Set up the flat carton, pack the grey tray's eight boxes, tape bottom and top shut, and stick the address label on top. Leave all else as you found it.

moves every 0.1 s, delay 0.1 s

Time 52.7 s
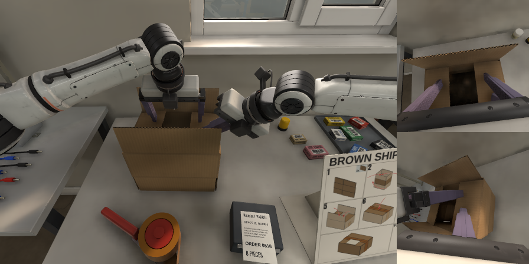C543 R505585342444572540579562499000e609527279 L485589357500592540600500499128e421541295 E500543

R499453487504503500500e504476492
R490453476505505500500e501471493 L500506499
R481460465506505500500
R473476459505504500500
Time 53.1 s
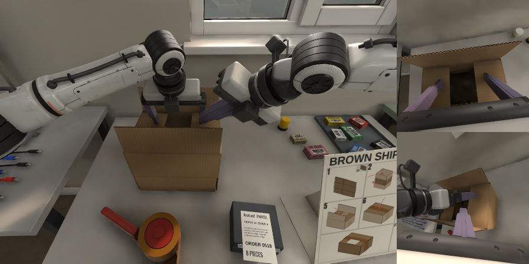C543 R499564329447568550579562499000e609516277 L485590357500592540600500499128e421542295 E500543

R471494459503503500500
R475511473
R481521491500500500500
R489522510
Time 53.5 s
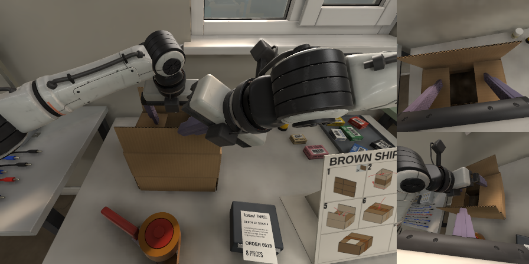C543 R490568320448567553579562499000e600515283 L485590357500592540600500499128e421542295 E500543

R495517525
R499512533
R501510536
R501516536
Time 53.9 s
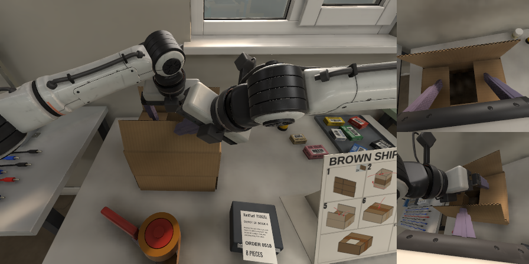C543 R488574334448567552579562499000e597519286 L485589358500591540600500499128e420542295 E500543

R501523534e493512506
R501528528e493513506
R500529522
R500525515
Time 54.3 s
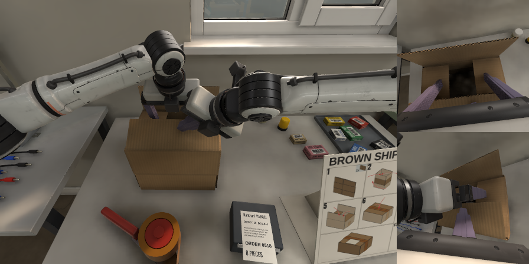C543 R488585343447567552578562499000e595525288 L485590357501592540600500499128e420542295 E500543

R501520510
R501512507
hold
hold
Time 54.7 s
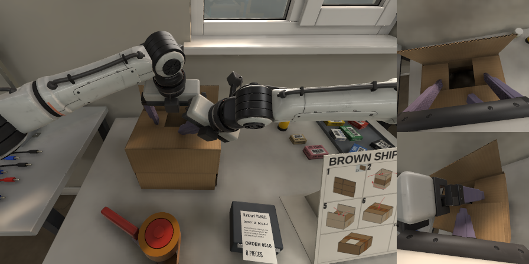C543 R488588345447567552578562500000e595527289 L485590357500592540600500499128e420542295 E500543

L499494503499501500460
L498481507499501499460
L497460511499500496460
L496446513499500493500
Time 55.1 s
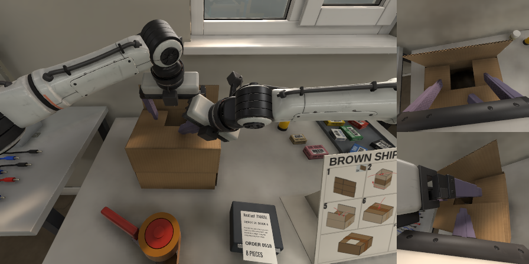C543 R488588345447567552578562500000e595527288 L485581360503592539600497498128e421537295 E500543

L494443518500501488500
L492450523500500483460
L489467536500500480460
L489485547500500478460
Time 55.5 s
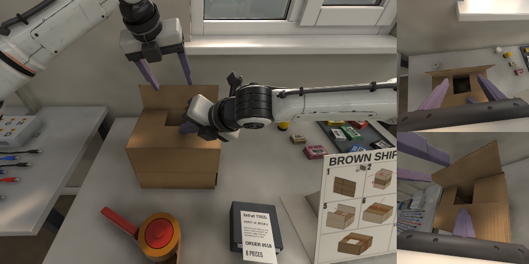C543 R488588345447567553578562500000e595528289 L481559373529588538595470498088e419531295 E500543

L492504543499500476460
L497518531500500476460
L499528514501499481460e482532493
L500532498501499487460e475533489
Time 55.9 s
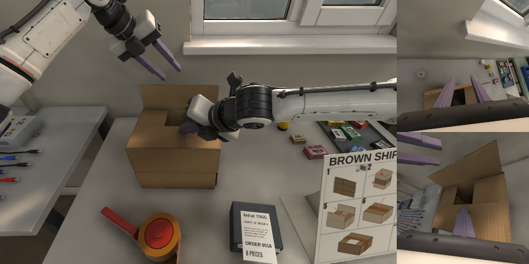C543 R488587345447567552578562500000e595527288 L480566383554575538581442498038e416540294 E500543

L501525482500500493460
L500516472500500497473
L501512466
L500515464
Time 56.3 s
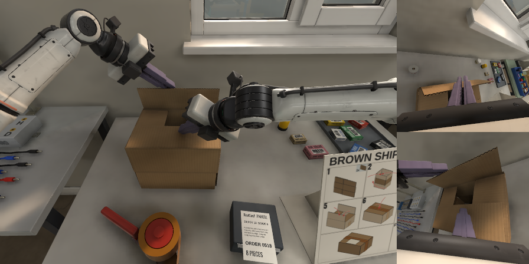C543 R488587345447567552578562500000e595527289 L479572371557572539579438498000e404550287 E500543

L502519465
L502524468
L502529472
L502532478
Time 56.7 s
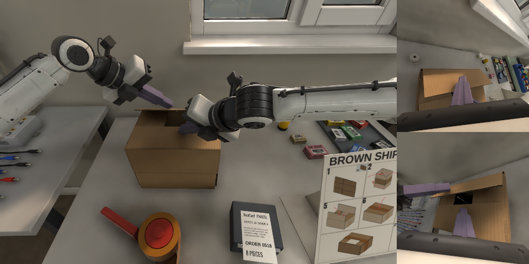C543 R488587344447567552578562499000e595527288 L479580360558571540578438498000e395557279 E500543

L501530486
L501523492
L500515496498501501500
hold
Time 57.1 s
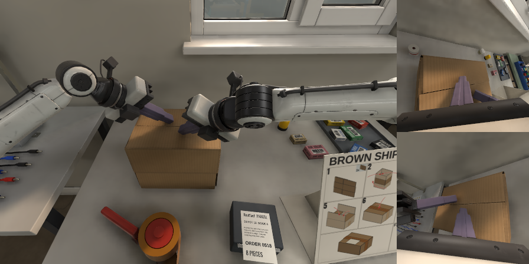C543 R488587345447567552578562499000e595527289 L479588357558571539578438497000e393561276 E500543

L500508498
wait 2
R501503503 L500506498
R501499502 L500501499
R502487500 L499489502
R504473496 L496475506
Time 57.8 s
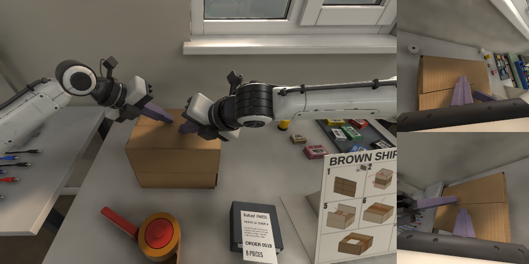C543 R489583344447567552578562499000e595525288 L479584357558572538578438498000e393559277 E500543

R510463491 L490464509
R514458489 L485458510
R517459492501500499500 L479457504499500500500e495476503
R517464498502499498500 L475461493498500500519
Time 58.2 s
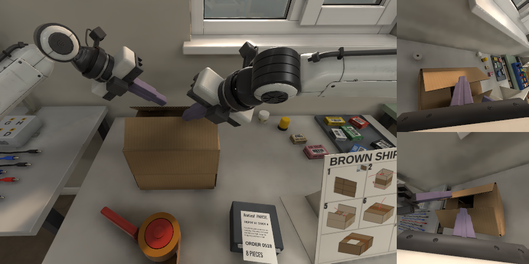C543 R495566341449567553579561500000e601516283 L471566359558573537579438499000e393551280 E500543

R512474506506497495500 L475473475493498500500
R506485513510496492500 L478487458487496499540
R501494520514496488500e488489504 L481505446482494501540
R497500525516496486500e482491508 L483521440478492503540
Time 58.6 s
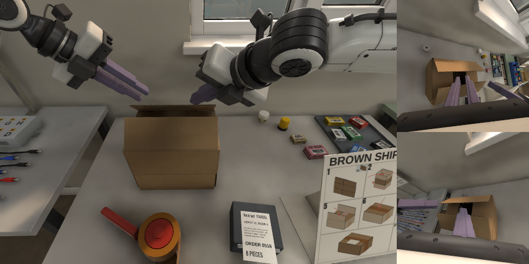C543 R498560346453565560585551511000e600511281 L463562343556578528578439514038e385546273 E500543

R495501528518497487500e479495510 L485536443476489505522
R495503529519499487500e479499511 L486546448475486506500
R494504529520501488500 L488553452475484507500
R493505529520503489500 L489556456476483506500
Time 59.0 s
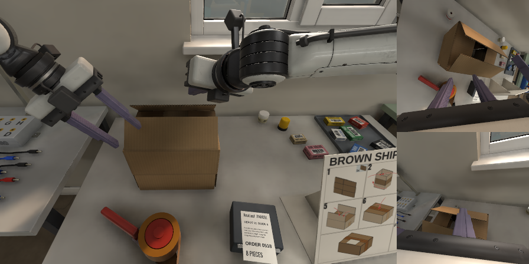C543 R495562360466553578594524525000e591511286 L456583318544590506575460553060e378549265 E500543

R492505524521505491500 L491558459477483506500
R492506517521506493500 L493557459478482505500
R493505507521507495500 L495554459479482505500e493510484
R495504498520508495500 L496550460480483504500e495509486
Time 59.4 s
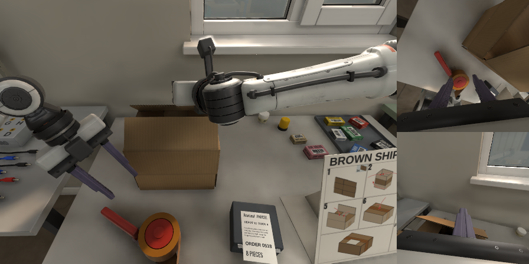C543 R492564366477532592597508522000e578518293 L453605302538592489561484578060e375554257 E500543

R498503492515507496500 L498538469485487503500e496507489
R500501492510505497500 L499525479490491502500
R501500495505502498500 L500512489495495501500
hold
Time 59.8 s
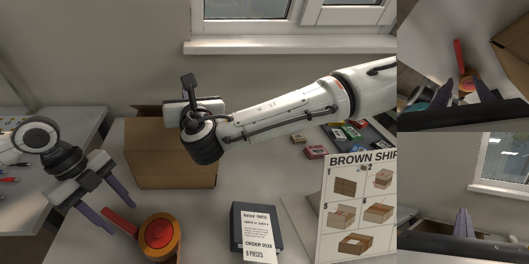C543 R492564363485517597599500515000e571522295 L453617292538590480548500588060e373556253 E500543

R500501500500500500500
hold
L500501500
L500508501
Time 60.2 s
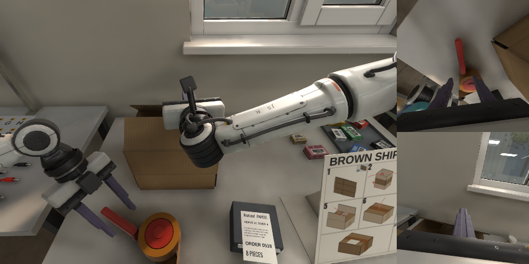C543 R492564363485517597599500515000e570522295 L453617292537591480548500588060e373556253 E500543

L500517501
L500528501
L501536502500501500500
L501535501
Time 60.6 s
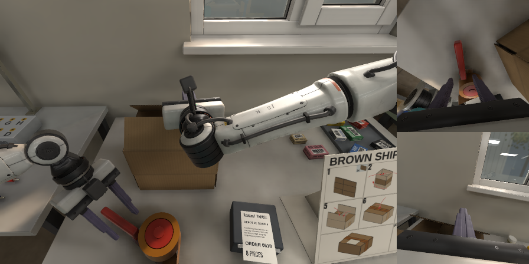C543 R492564363485517597599500515000e571522295 L453630292537590479549500587060e375561253 E500543

L500529501
L500520501
L500512500
L500505500
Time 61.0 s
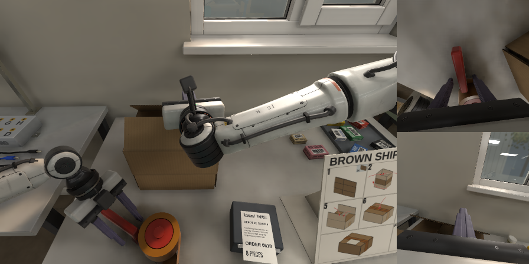C543 R492564363485517597599500515000e571522295 L453638293537590479549500587060e376564253 E500543

hold
L500500500
L500500500500500500460
L500500500500500500460
L500500500500500500460
hold
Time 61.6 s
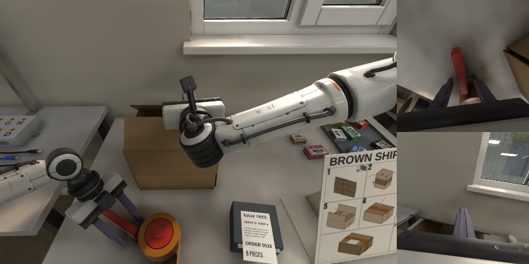C543 R492564363485517597599500515000e571522295 L453638293537591479549500587039e376564253 E500543

L500500500500500500461
hold
hold
hold
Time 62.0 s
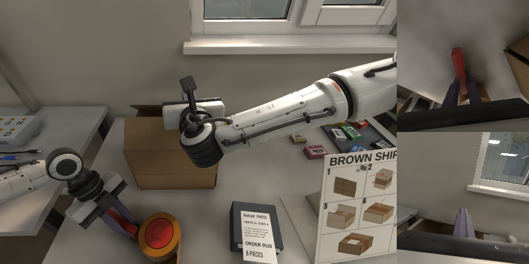C543 R492564363485517597599500515000e571522295 L453638292537590479549500587022e376564253 E500543

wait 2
L500495500
L500488500
L501475501
R499500499 L499463503500501498500
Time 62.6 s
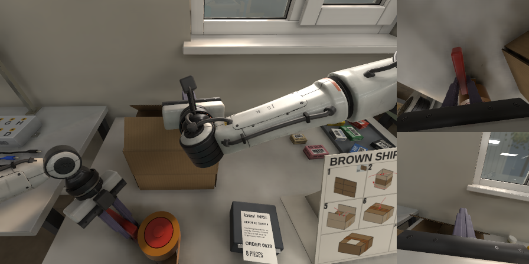C543 R492564363485517597599500515000e571522295 L453631293536591480549500587022e376563253 E500543

R496500499500499500500 L495452508504503498500
R494500498500498500500 L491446513508506497500
R495500498500498500500 L487442519512510497500
R497500499500498500500 L484441523516512497500
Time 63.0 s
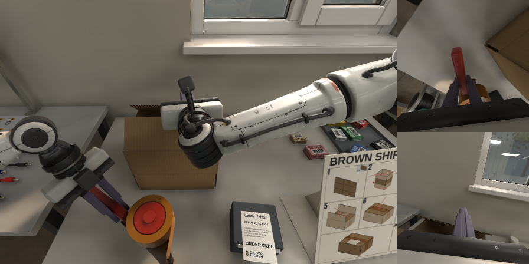C543 R490564363483517597598500517000e570522295 L449610298537592487557488581022e372554253 E500543

L484440525519513499500e491476494
L485439525521513500500e493477495
L487438526522512502500e494480496
L488438526523510503500
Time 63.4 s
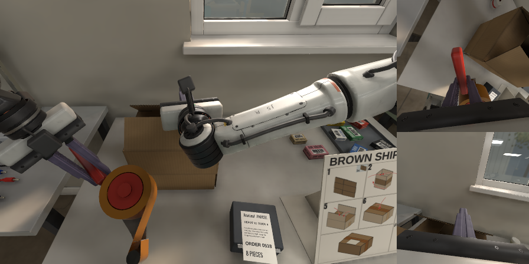C543 R490565363482517597598500518000e570522295 L442584309535593510572467561022e369545251 E500543

L490437527525509505500
L492437529526507506500
L496437531526505507500
L500437533526503506500
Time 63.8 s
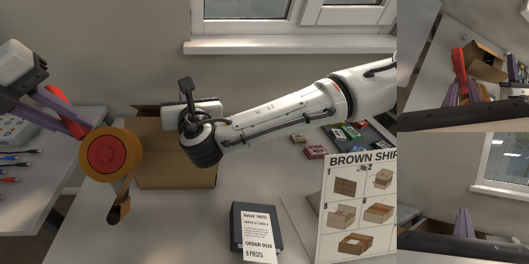C543 R490564363482517597598500518000e570522295 L439556322528586542582456536022e370538254 E500543

L505438535526500505500
L510438537526499504500
L518441537526499503500
L525446538525499501500e518490525
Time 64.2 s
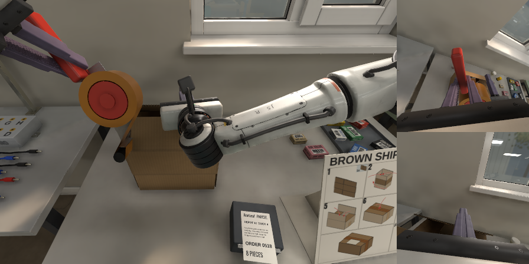C543 R490564363482517597598500518000e570522295 L443530338521565573586452518022e376533264 E500543

L533453537523499500500e522489527
L537460534520500500500
L533473525515501500500
L524485517510502499500
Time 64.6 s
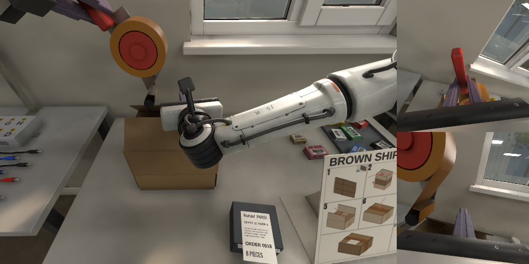C543 R490565363482517597598500518000e570522295 L458513353520540590587451503022e386530275 E500543

L513493508506501499500
hold
hold
hold
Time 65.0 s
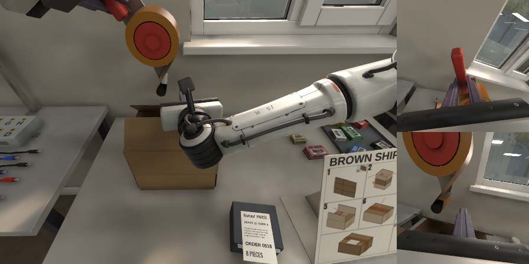C543 R490565363482517597598500518000e570522295 L461512355520537591587450501022e388530277 E500543

R500503499 L511500500500501501500
R500506499501500500500 L523500500499501503500
R500510499 L538501500498501505500
R501512499502500501500 L548502500497501507500
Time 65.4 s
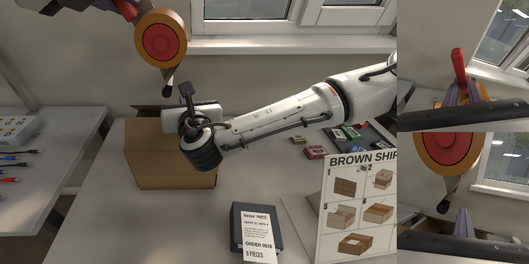C543 R489568362482516597598500518000e570524295 L473513355518541589590457501022e396527283 E500543

R501514498 L552502500497501508500
R500514498501500500500 L552502499497502507500
R500514497501500500500 L551503499498502507500
R500515495501500500500 L551505500499502508500
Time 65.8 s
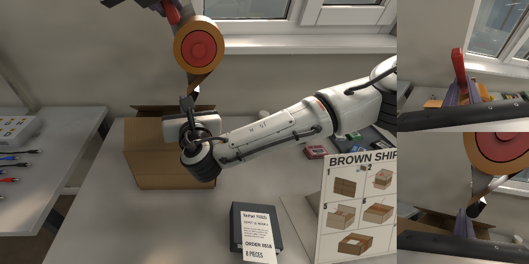C543 R490573361482514597598500518000e568529296 L493514355514546587595468501022e417518292 E500543

R500516493 L551508500499501508500
R500519491 L550511500500501508500
R500520491 L546514500500501508500
R500519491 L542518500500500508500
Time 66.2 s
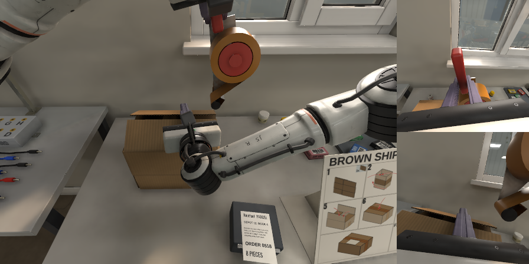C543 R490580358482513597598500518000e567533296 L517520355507549587599483501022e439514294 E500543

R500518493 L536522500500500508500
R500517494 L531527500500501507500
R499518496e493509500 L524533501500501506500
R499518497e495508500 L517537500500501506500
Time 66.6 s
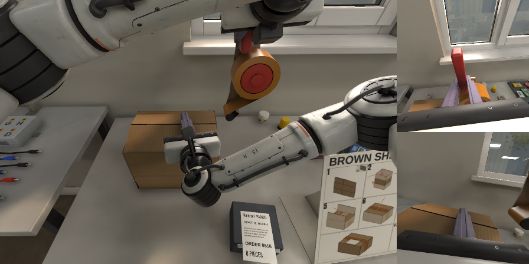C543 R490586357482512598598500518000e565537296 L529534355502549587600495501022e454516294 E500543

R499517498e495507500 L511538500500500505500
R499517498e497507500 L507539500499500503500
R500514498 L502536500
L499533500500501501500
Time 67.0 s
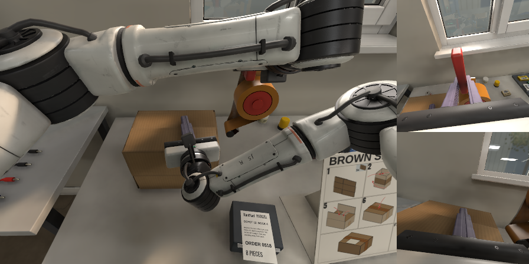C543 R490586357482510598598501518000e564538297 L532548355500549587600499501022e457523295 E500543

L497525501
R499514498 L498518501
L499509501
hold
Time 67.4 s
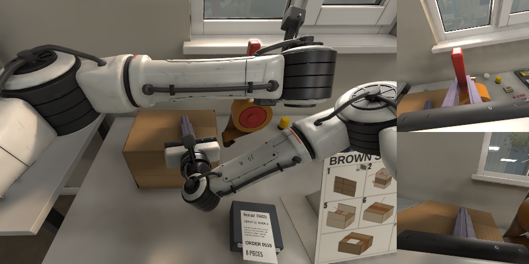C543 R490587357482510598598500518000e564538297 L531556355500549587600500500022e456527295 E500543

hold
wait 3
L499500502
hold
hold
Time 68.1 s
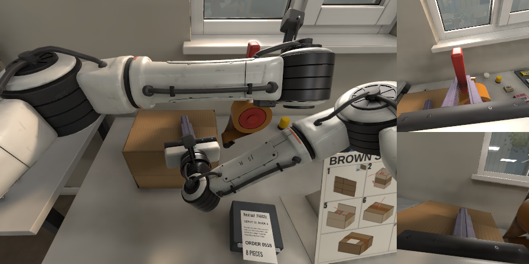C543 R490586357482510598598500518000e564538297 L531556355500549587600500500022e456527295 E500543

hold
L495499501
L489499501
L484499502
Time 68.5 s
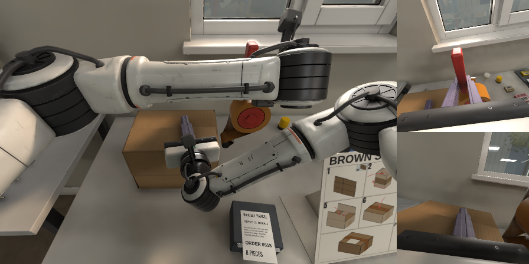C543 R490586357482510598598500518000e564538297 L528556355500549587600500500022e454527296 E500543

L483500501
L484500501
L484499501
L487493502499499502500
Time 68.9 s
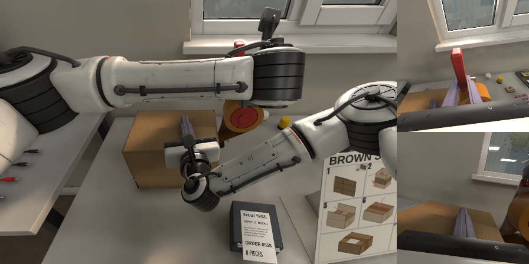C543 R489586357482510598598500518000e564538297 L523555355502549587600496499023e446528297 E500543

L490486502499498502500
L491480502500498501500
L491478502501499501500
L493479502500500501500
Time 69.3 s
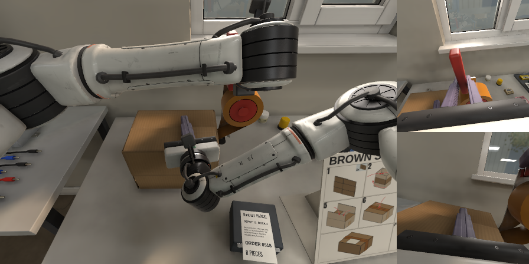C543 R489586357482510598598500518000e564538297 L521548355504549587600493500023e444525297 E500543

L495481502500499500500
L497483502501499500500
L497485502501499499500
L493488502500500497500
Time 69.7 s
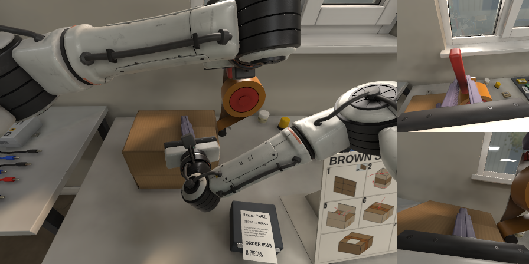C543 R490586357482510598598500518000e564538297 L520540355504549587600490501022e443522296 E500543

L489493501499500496500
L487496501500500496500
L486500501501500497500
L485503501500500497500
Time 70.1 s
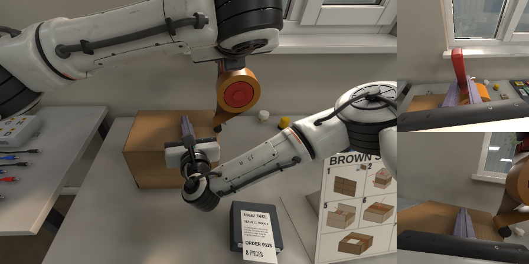C543 R490586357482510598598500518000e564538297 L514538355507548587599485500022e436523297 E500543

L485505501499500497500
L485507501499500496500
L484508502499499496500
R501514499 L482509502499499497500
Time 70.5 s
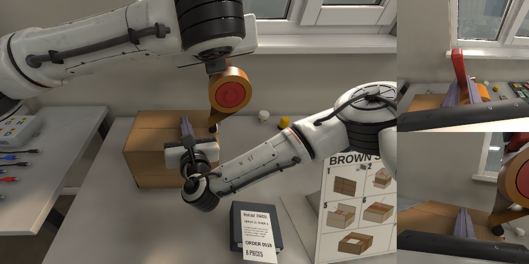C543 R489587357482510598598500518000e564539297 L507539355511547588597477500022e428526296 E500543

R501513499 L481510502499500497500
R501507499 L479511502499500496500
R501500498 L477511503498499497500
R503493488493500498500 L474512503498499497500
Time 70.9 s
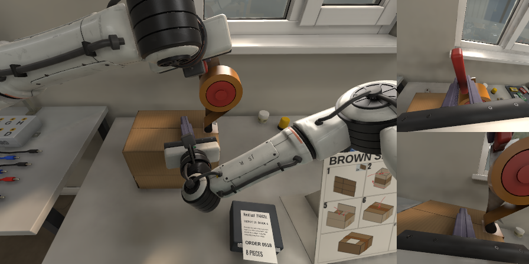C543 R489586356482512598598500519000e565537297 L500539355515545588595469500022e417529294 E500543

R506487476490501498500 L472512501498500496500
R510488464486500498500 L468513500498500496500
R515492461483500498500 L464514500498500496500e461509481
R526497477480501499500 L457515501498500495500
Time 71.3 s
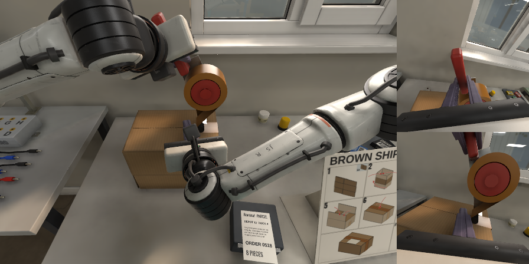C543 R495582340482535592598502518000e572530296 L484541355522542588590456499022e401535287 E500543

R536500496477501501500 L450516501498499495500
R541502506476501503500 L447516501498499495500
R542502508477501504500 L446516500498500495500
R541502508477501504500 L445515500498500496500
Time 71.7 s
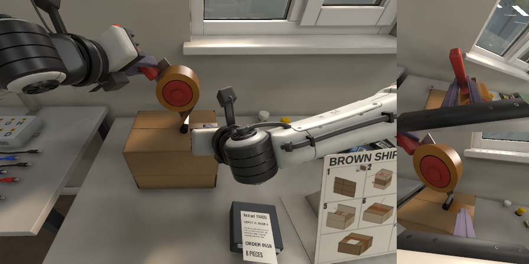C543 R511583342482561577598510515000e595521287 L465544355527539588583445499023e380541269 E500543

R537503508479501504500 L445515500498499496500
R523511512486501503500 L449514500498499497500
R509520517494500501500 L452513500498499498500
R502526520498500500500 L452513501498499498500
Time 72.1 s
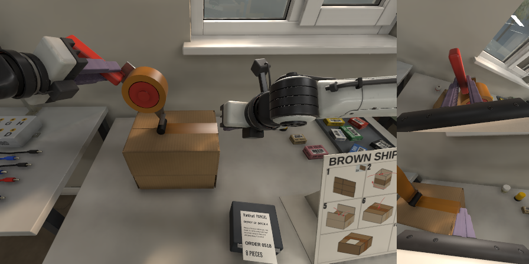C543 R522589348479575563598518511000e605521281 L441548354532536587576435499023e367540247 E500543

R499527519e491510508 L453513501498499498500
R497523516e488509509 L457512500498499498500
R495517513 L461511500499499499500
R493510507 L468509501499499499500
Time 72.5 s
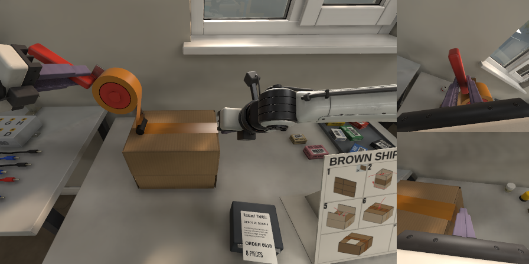C543 R520597354479575563598518511000e601525284 L425550354535534587571429499024e363536232 E500543

R493503502 L474508501499500500500
R495500500 L478508501499500500500
L481510500499499498500
R499500500 L486513500499499497500
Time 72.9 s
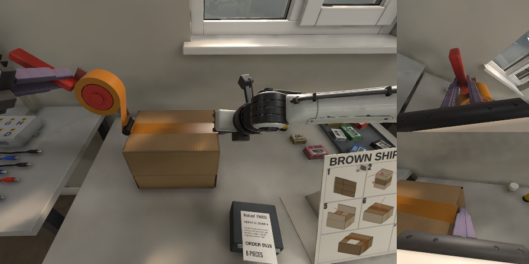C543 R518597354479575563598518511000e599526285 L415554354536534587568426501022e362535226 E500543

L491508501501500493500
L492511500500500491500
R500500500 L494513500500500491500
L499514500500500491500
